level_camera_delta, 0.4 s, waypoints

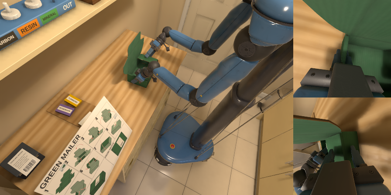R 80 807 936, -58 63 -52, 24 74 63, 54. L -13 859 738, -53 83 20, 36 1 93, 13. Base. Camera 889, 7 82 57, 100 -9 0

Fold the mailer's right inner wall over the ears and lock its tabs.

R481529490572506483499 L499510500501499503487 B500500500
